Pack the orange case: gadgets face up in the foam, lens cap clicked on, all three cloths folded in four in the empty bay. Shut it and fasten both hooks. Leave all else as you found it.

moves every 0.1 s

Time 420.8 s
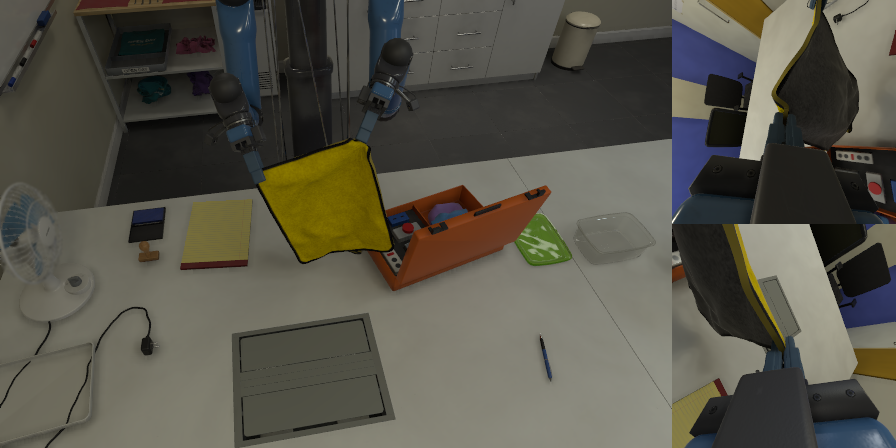C547 R455686458535567434487434426007e431705551 L514669475462556426489576564006e536702564

R492489499497500511500 L499508495501503503500
R492489498497499511500 L498508496501503503500
R493489498498499511500 L498507496502503503500
R493489498498500511500 L498508496502503503500
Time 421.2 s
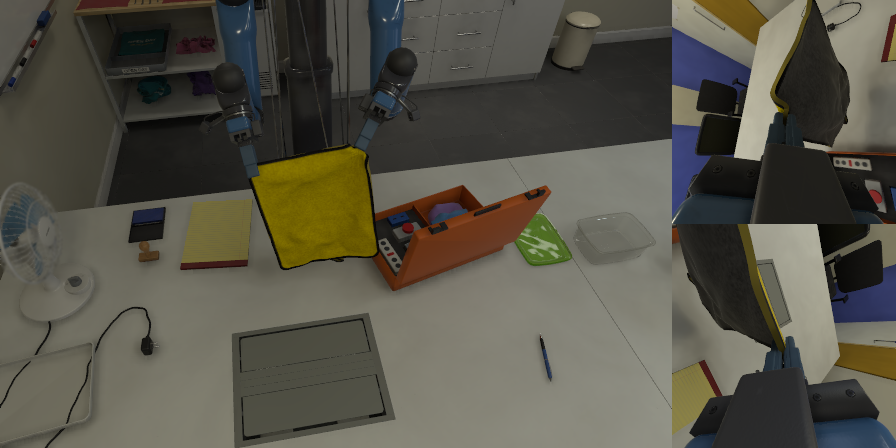C547 R452681457524569432499430428007e433703547 L513673473456556430488574566006e537703564

R493490498497500511500 L498507496501503503500
R493490499497499510500 L497507496501503503500
R495491499498499508500 L497505497501503503500
R496494499499500506500 L499504498501502502500
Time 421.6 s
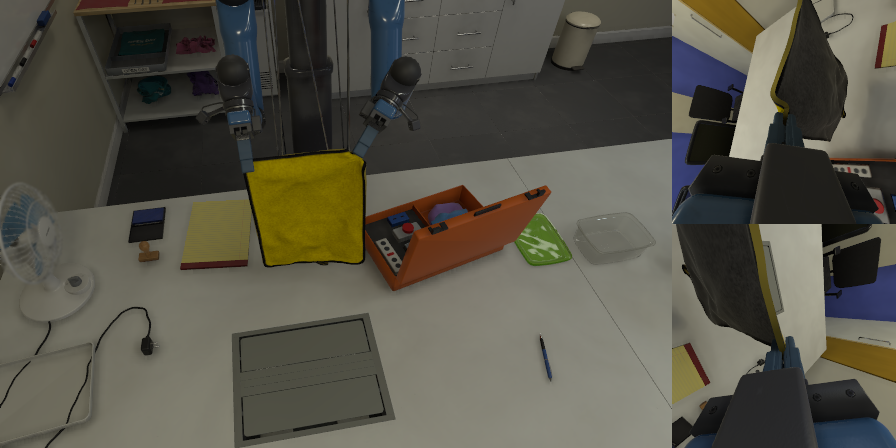C547 R449677456514570429511428431007e435702544 L512676471449554433488572568006e538703564

R498497500 L500502499
R499499500500500501500
hold
hold
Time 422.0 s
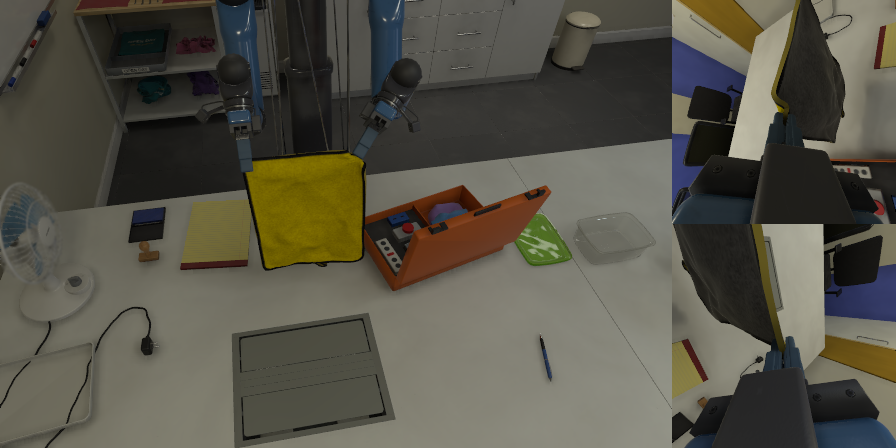C547 R448677456512570429512428431007e435701543 L512677470449554434488572568006e538703564

hold
hold
hold
hold
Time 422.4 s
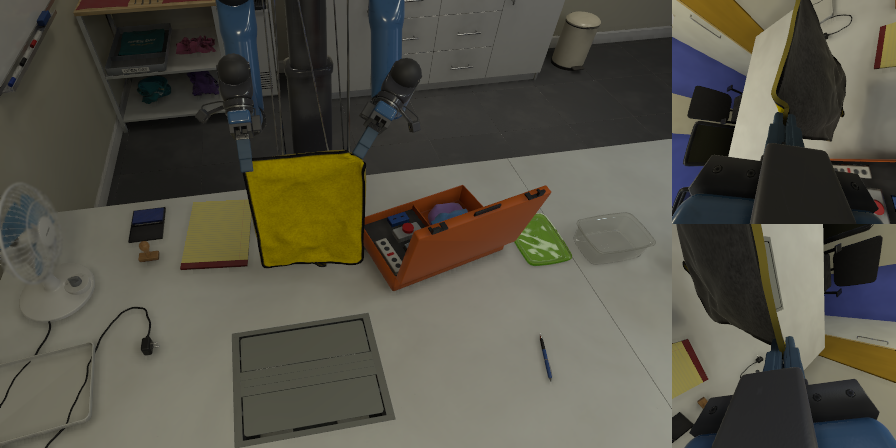C547 R448677456512570429512428431007e435701543 L512677470449554433488572568006e538703564

hold
hold
hold
hold
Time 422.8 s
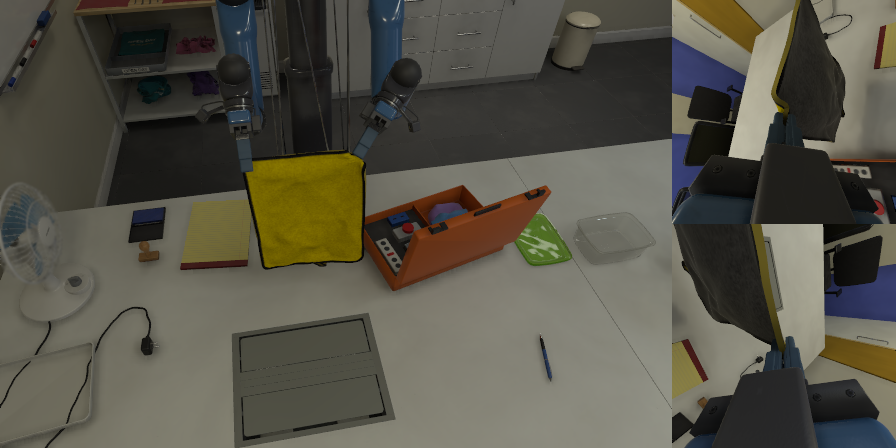C547 R448677456512570429512428431007e435701543 L512677470449554433488572568006e538703564

hold
hold
hold
hold
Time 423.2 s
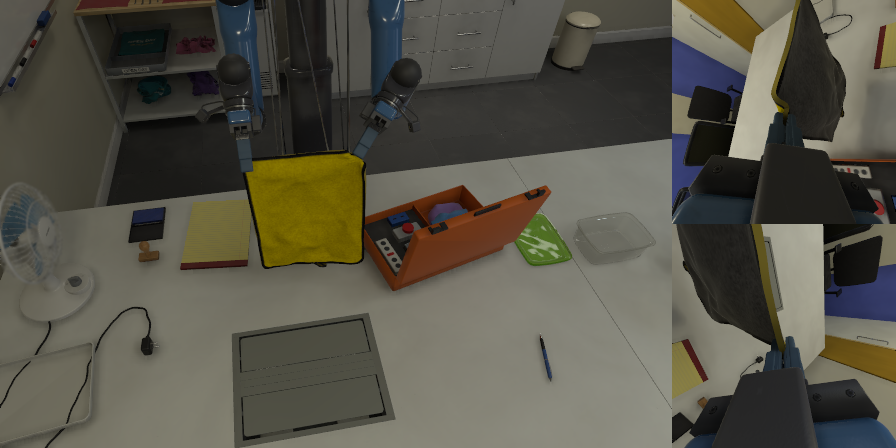C547 R448677456512570429512428431007e435701543 L512677470449554433488572568006e538703564

hold
hold
hold
hold
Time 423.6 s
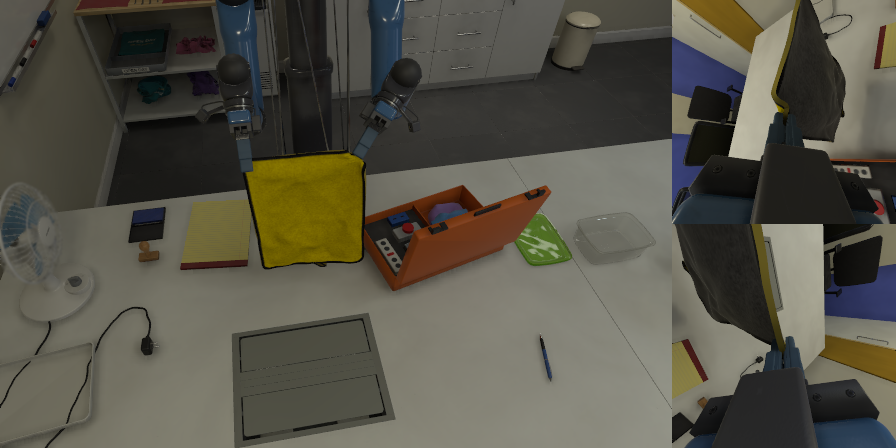C547 R448677456512570429512428431007e435701543 L512677470449554433488572568006e538703564

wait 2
R500502501 L500502500
R500509501e500510501 L500509500e500509500
R500517501e500518501 L500517501e500518500
R500523500e500522502 L500522500e500522501
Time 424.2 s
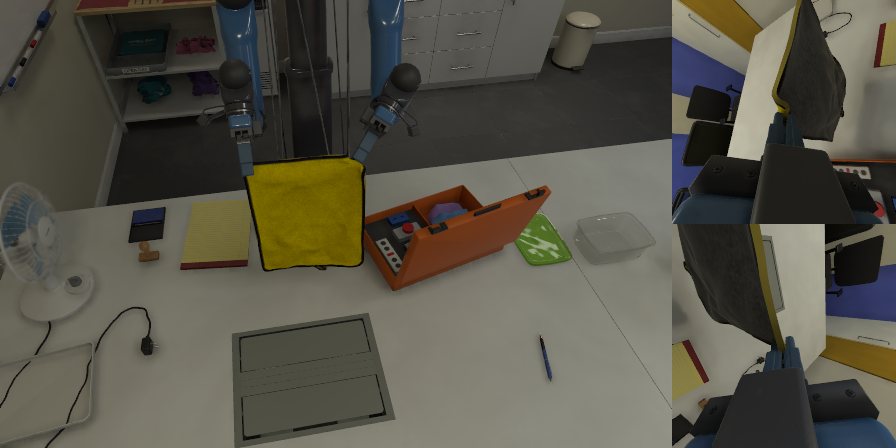C547 R448681457512570429512428431007e435705544 L512681471449555434488572568006e538707565

R500523499e500522503 L500523500e500521502
R500520500e500521501 L500521500e500520501
R500514501e500518496 L500514500e500518496
Re501510495 L500505501e500510495
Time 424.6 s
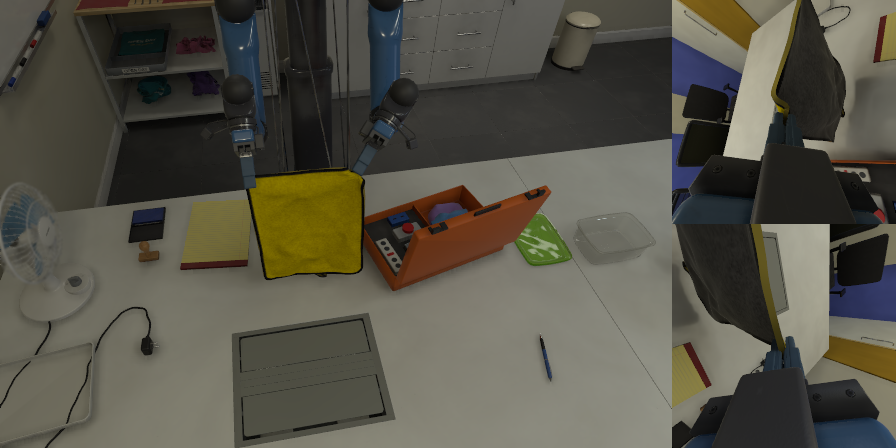C547 R448690457512570429512428431007e435714544 L512690470449554433488572568006e538716565

R500500500
hold
hold
hold
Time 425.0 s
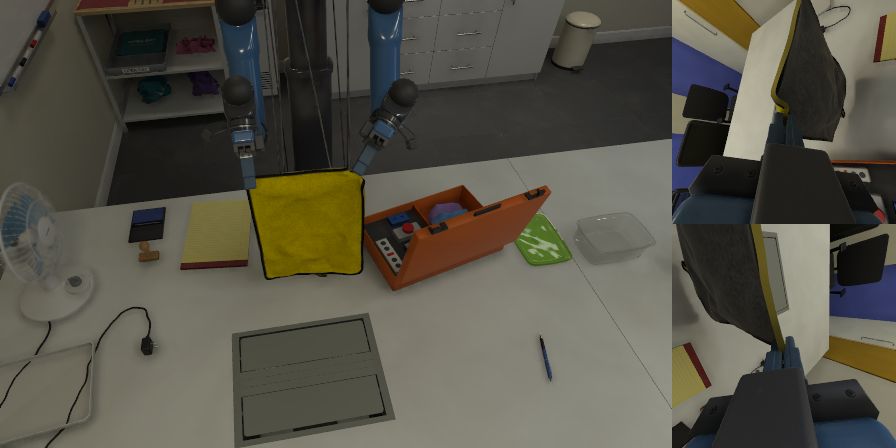C547 R448690456512570429512428431007e435715543 L512690470449554433488572568006e538716564

hold
hold
hold
hold
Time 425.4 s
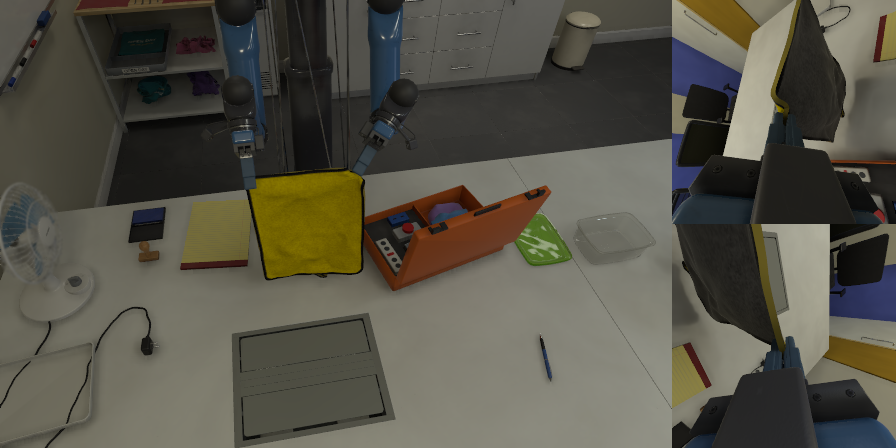C547 R448690456512570429512428431007e435715543 L512690470449554433488572568006e538716564

hold
R498503504 L499503503
R497507508 L498507507501500500500
R496511512501500500500 L497511510502499499500
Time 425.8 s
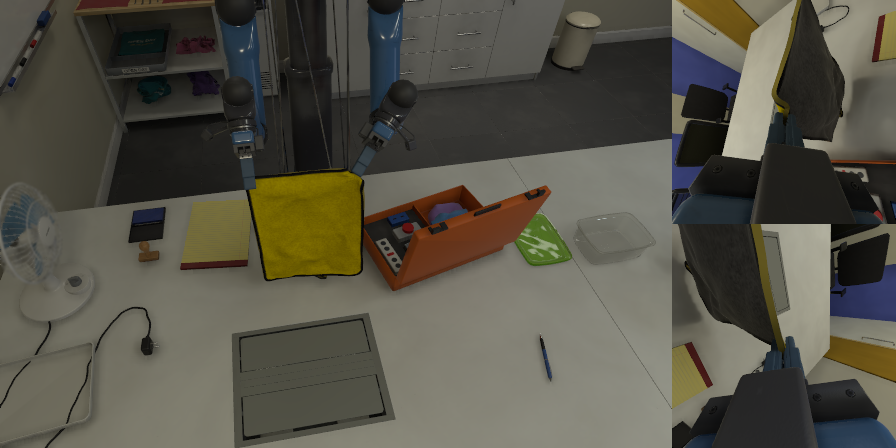C547 R448692458512570430512428431007e434716546 L511692472449555434488572569006e538717566

R495513515502500500500 L496514513502499499500
R494514517502500501500 L495516515503499500500
R495515517502500501500 L496516515503499500500
R496515516503500500500 L497515515503500499500
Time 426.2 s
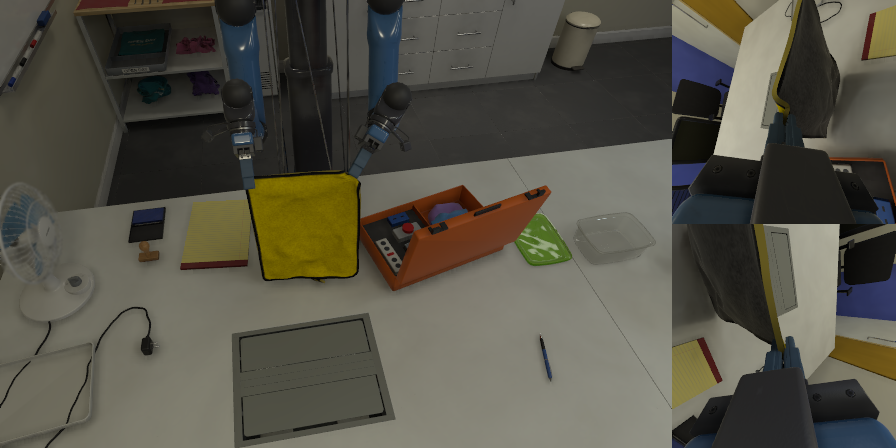C547 R445698465512572432513431429007e433719554 L510699478450558435487569571006e537720573

R497516516503500500500 L497515516503500500500
R497516516503500501500 L497516517503499500500
R497515516504500501500 L497516517503499500500
R497515517504500501500 L497515517504500500500
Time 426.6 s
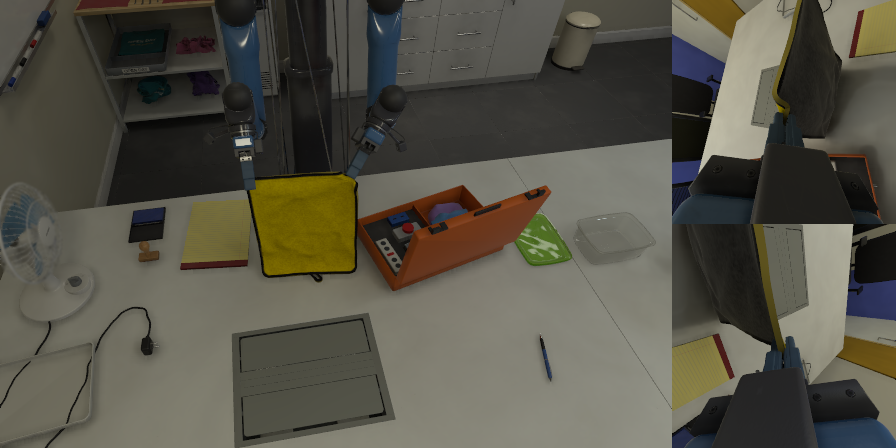C547 R444705472511576435513434426007e432722561 L508706485451561438487565574006e536723582

R497515517503500501500 L497515517504500500500
R497516517504500501500 L498515517504500500500
R497516517504500500500 L498515516504500500500
R497515517504500500500 L497515516504499500500
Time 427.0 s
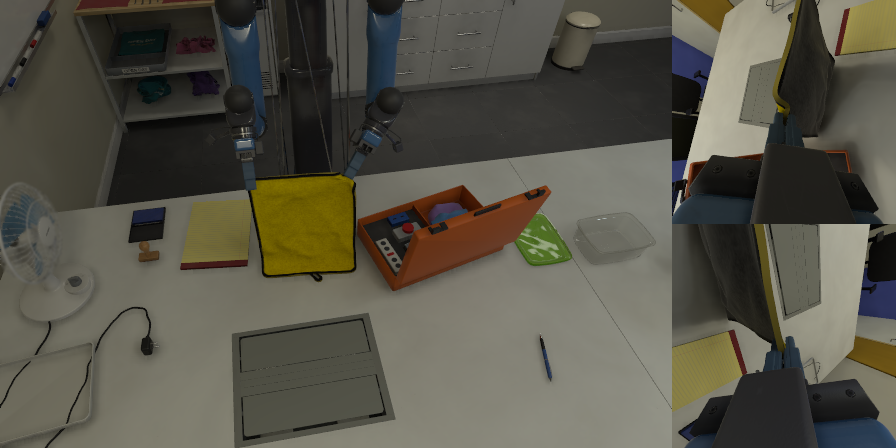C547 R443712479511579439514438423007e431724570 L507712491451564441487561578006e536724590

R497515516504500501500 L497515517504499500500
R497515516504500501500 L497515518505500500500
R497515517504500501500 L497516517505500500500
R497515517504500501500 L497516516504500500500
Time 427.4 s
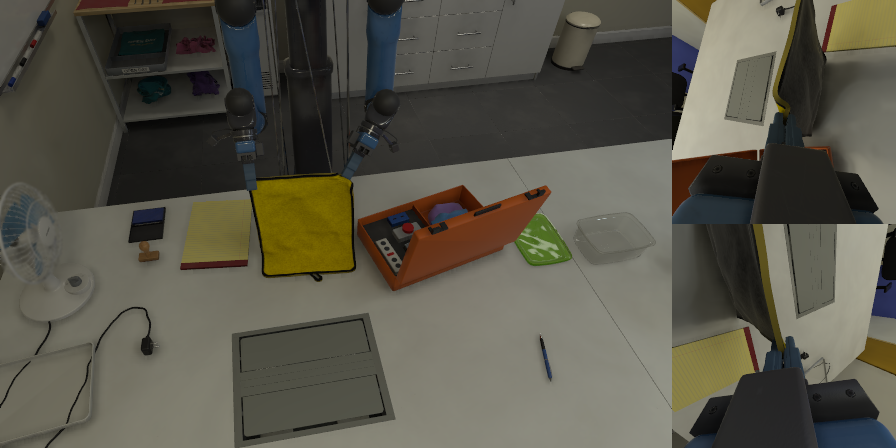C547 R441720487510583445515444419007e430725578 L505720500452569446486555582005e536725598

R497515517504500501500 L498515517503500500500
R497515516504500500500 L498515517503499500500
R497516517504500500500 L497515517504499500500
R497516517504500501500 L497515517504500500500
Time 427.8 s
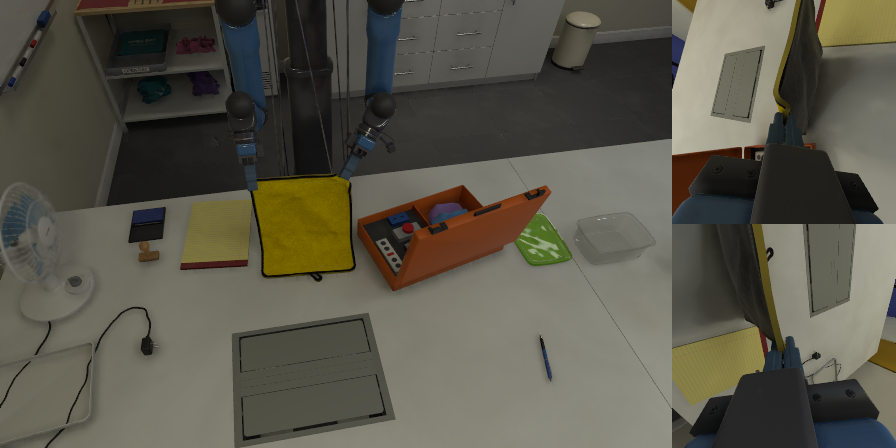C547 R440726493509586449515448416007e429725587 L505726506452571448485552584005e536725606

R497515516504500501500 L497515517504500500500
R497515516504500501500 L497516516504500500500
R497516517504500501500 L498516516504500500500
R497516517503500500500 L498516517504500500500
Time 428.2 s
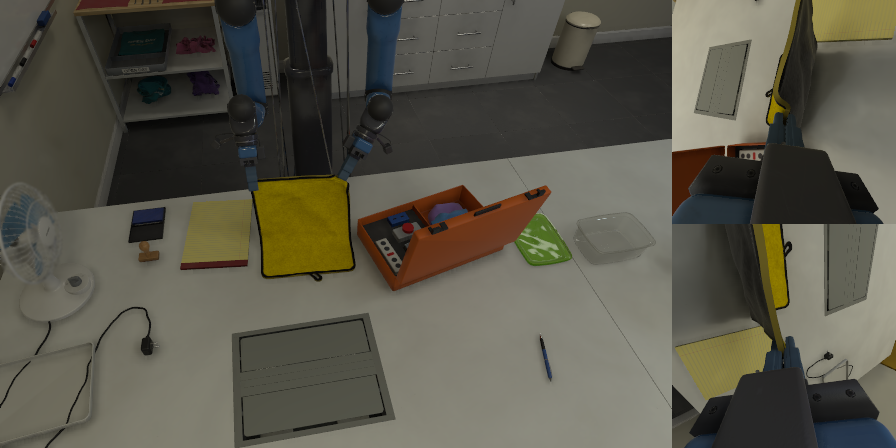C547 R439734502508589455516454412007e429725595 L503734515452574453485546588005e536725614

R497515516503500500500 L497515517504499500500
R497515516504500501500 L497515517504499500500
R497516516504500501500 L498515516504500500500
R497516516504500501500 L497516516504500500500
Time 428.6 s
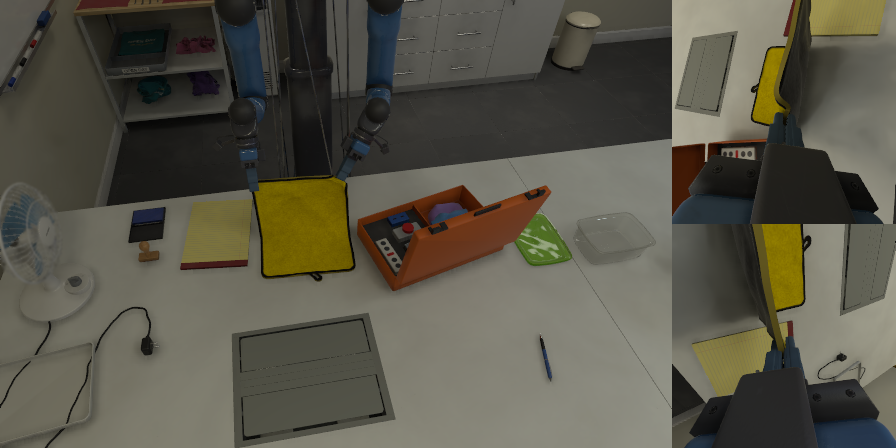C547 R437741509507591460516459410007e428723604 L502741522452577457484540590005e537723622

R497515516503500501500 L497516516503500500500
R497516516503500500500 L498516516503500500500
R498516516503500500500 L498515516503500500500
R498516516503500501500 L497516516503499500500
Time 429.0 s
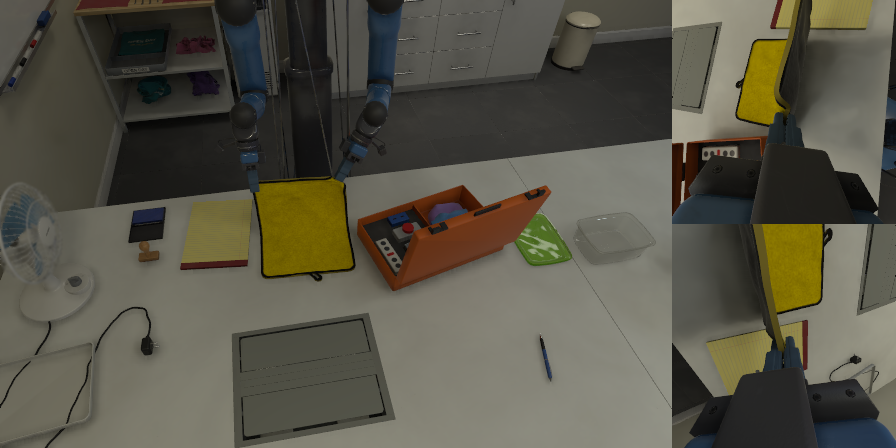C547 R436747515507593464516463409007e428721612 L501747528452579461484536592005e539722629

R497516516503500501500 L497517516503499500500
R497516516503500500500 L498516516503500500500
R497515515502500500500 L498515515
R498512512502500501500 L498512512502500500500
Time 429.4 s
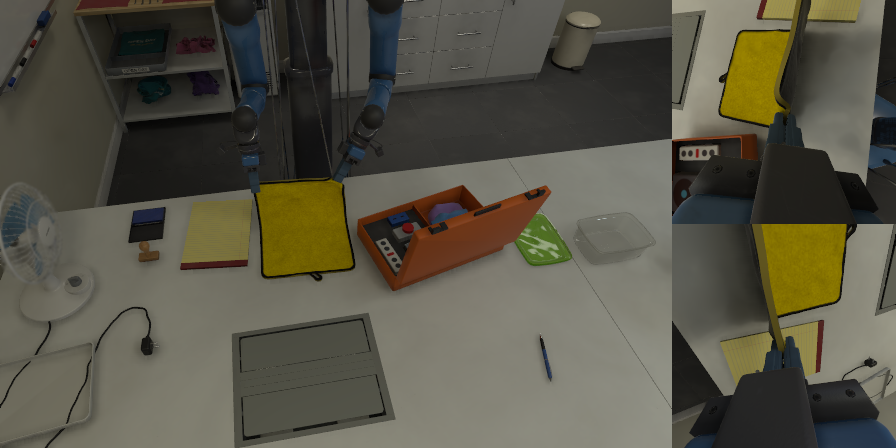C547 R435755523506595468517467407007e428719619 L499756536452580464484532593005e541719635

R499509509 L499508508
R499505504 L500505504501500500500
hold
L500499500
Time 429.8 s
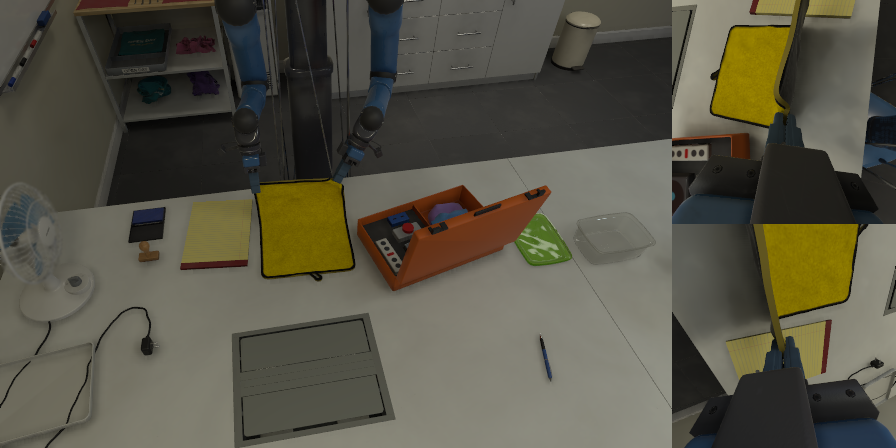C547 R435758525505595469517469407007e428718622 L499758538452581465484531594005e542719637

hold
hold
L500500500
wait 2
R501499496501500500500 L501499496501500500500
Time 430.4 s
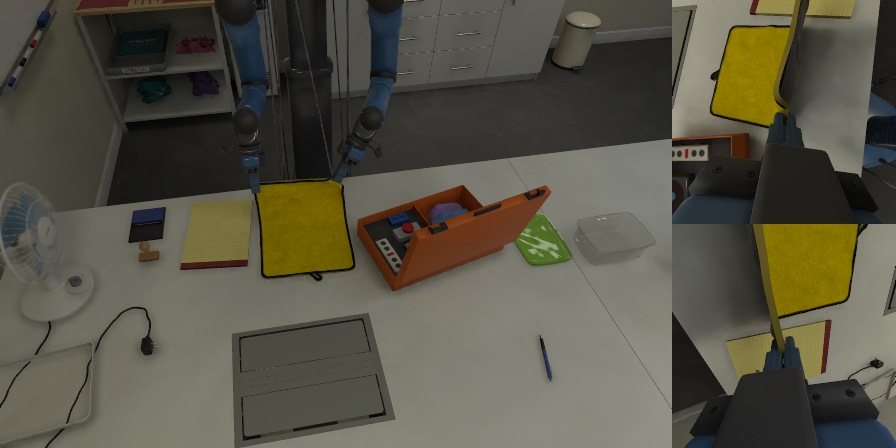C547 R435758525505595469517469407007e428718622 L499758538452581465484531594005e542719637

R501499492503500500500 L502499491502500500500
R502499487504500500500 L502499485504500499500
R503499483504501501500 L503499481505499499500
R503499482505500501500 L503500480506499500500
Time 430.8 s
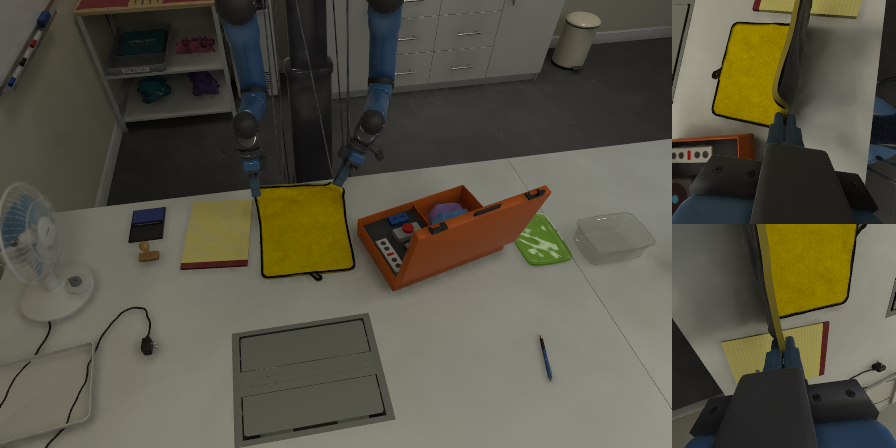C547 R436757520504596474517474405007e427721612 L500758532453583469483526595005e539722629

R503499482505500501500 L503499480506500500500
R503499482505500501500 L504499481505500499500
R503499483505500501500 L504500481505500499500
R503501483505500501500 L503501481505500499500
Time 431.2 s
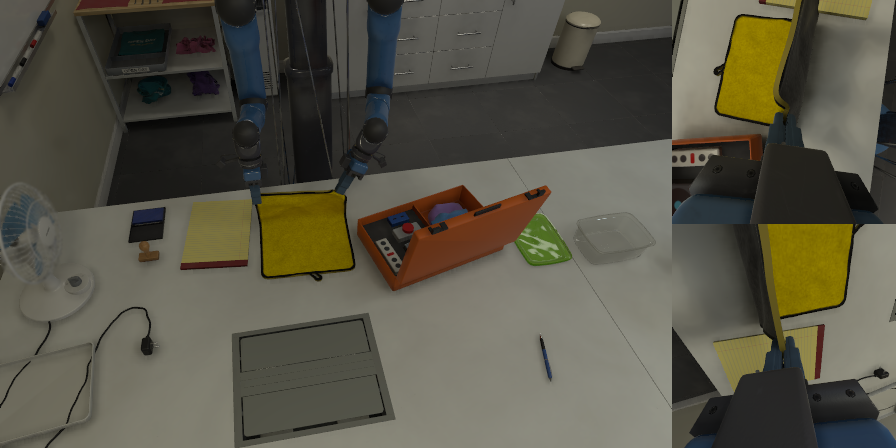C547 R437757512503598481517481403007e428724598 L502758524453585476483518597005e537725615

R503504483505500501500 L503503481505500499500
R502505482505501500500 L504505481505500499495
R502505482505501500500 L504505481505500499500
R503505483505500501500 L503505481505500499500
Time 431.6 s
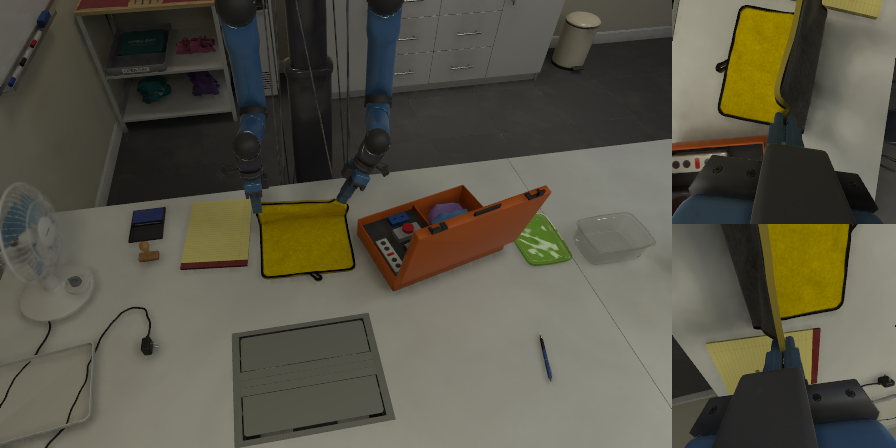C547 R438759504502599489516489402007e429725586 L503760515454587483484510598005e536725603

R503506483504500501500 L503505481505500499500
R503506483504501501500 L504505481505500499500
R503505484505501501500 L504505482505500499500
R502505484505500501500 L503505482505500499500
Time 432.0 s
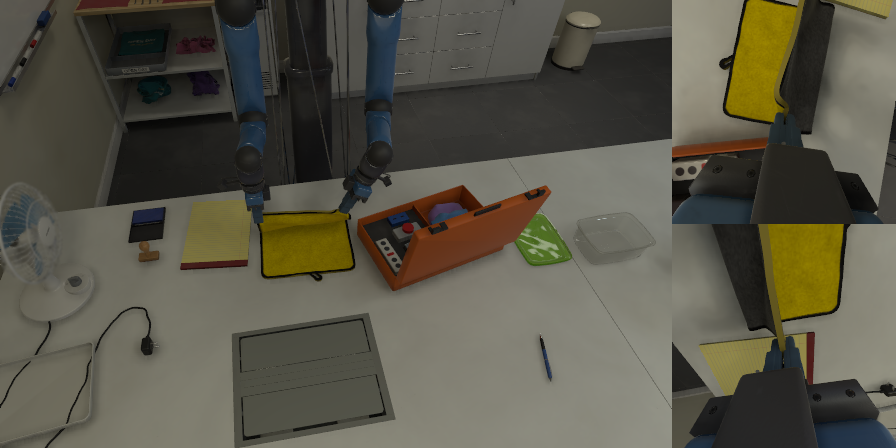C547 R440762496500600497516497401007e431725575 L504762507455589490484503599003e535724591

R502506483504500501500 L503505482505500498500
R503508483504501500500 L503507482505500498500
R503509484505501500500 L503509483505501499500
R502510485505500501500 L503510484504501499500
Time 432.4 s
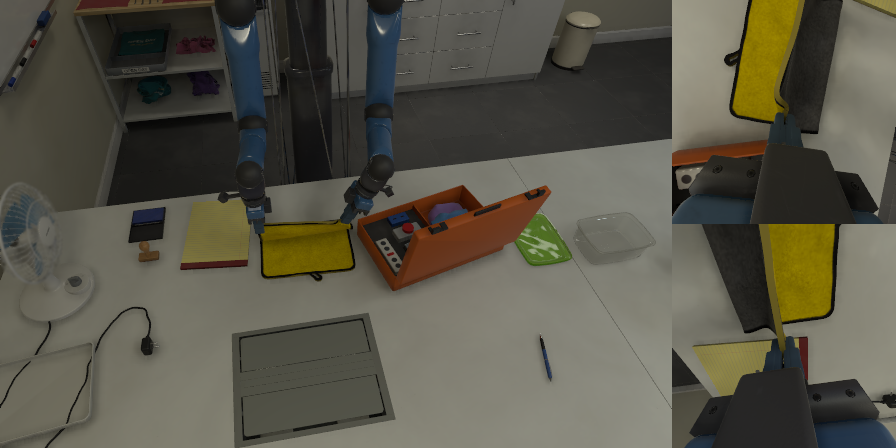C547 R441766489500600504515504401007e432723564 L506765499457590498485495599003e535722579

R502511485504500501500 L503511484504500499500
R502512485504501501500 L503511484505500499500
R502511485504501501500 L503511484505501498500
R502511485504500501500 L503511484505501498500
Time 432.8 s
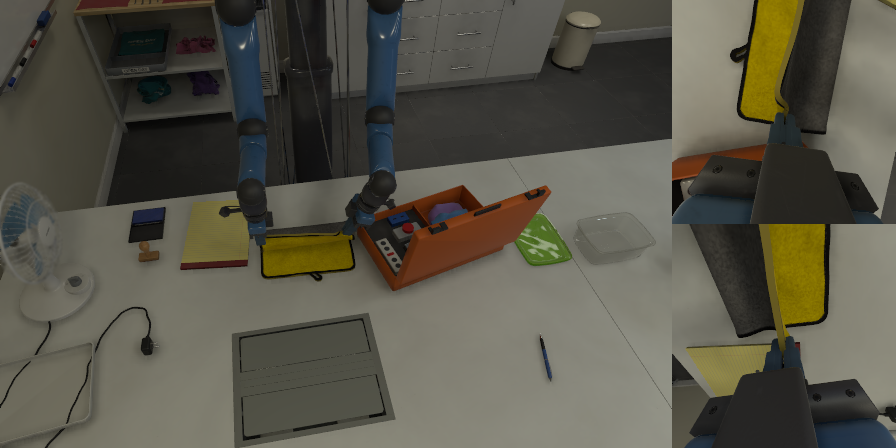C547 R442771482498599511514511402007e433720555 L507771491459591505486488598003e534718568

R502512485504500501500 L502511485504500499500
R502513486504501501500 L502512486504500499500
R502513488504501501500 L503514487504501498500
R502515490504500500500 L502514489504501499500
